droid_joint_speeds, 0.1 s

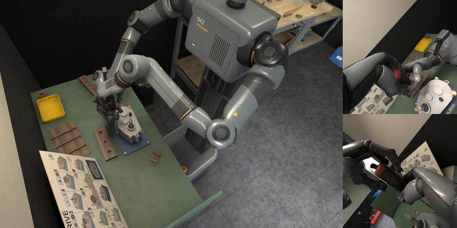R joints 17 50 -51 83 -9 47 139, 504 -89 1084, -31 95 -1, 95 31 0, 4, tips 17 36 124, 24 57 125, 6 57 125, -14 57 121. L joints 56 25 -64 110 32 -80 59, 513 -115 1138, -1 -1 -100, -88 47 1, 41, tips 17 -18 123, 26 -75 124, 6 -76 124, -13 -40 66. Torso joints 843. Base. Camera 698 392 1807, -42 -39 -82, -77 62 10

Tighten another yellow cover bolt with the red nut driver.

[0.00, 0.00, 0.00, 0.00, 0.00, 0.00, 0.00, 0.96, 0.000, 0.000, 0.000, 0.000, 0.000, 0.000, 0.000, 0.000, 0.000, 0.000, 0.000, 0.000, 0.02, -0.03, -0.01, -0.03, -0.01, -0.05, 0.04, 0.57, 0.000, 0.000, 0.000, 0.000, 0.000, 0.000, 0.000, 0.000, 0.000, 0.000, 0.000, 0.000, 0.000, 0.000, 0.000, 0.00]
